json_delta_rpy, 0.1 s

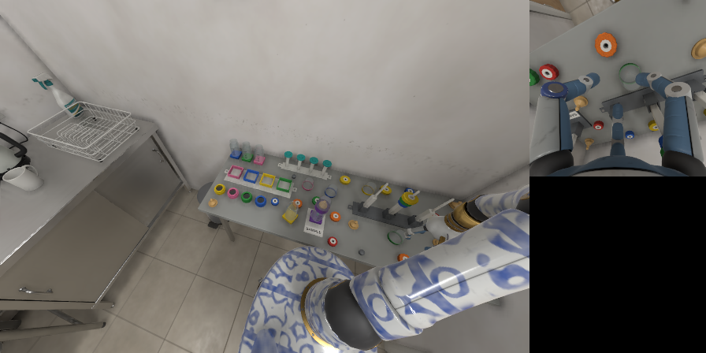R 390 -315 918, -1 1 -100, 79 61 0, 59, tips 0 -38 146, 32 19 147, -33 19 147. Base. Camera 10 174 1592, 56 19 -80, 32 -95 0

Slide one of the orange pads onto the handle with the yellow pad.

{"arm": {"position": {"x": -14.5, "y": -0.5, "z": -14.1}, "rotation": {"roll": 0.0, "pitch": -0.1, "yaw": -1.3}, "grip": 0.41}}
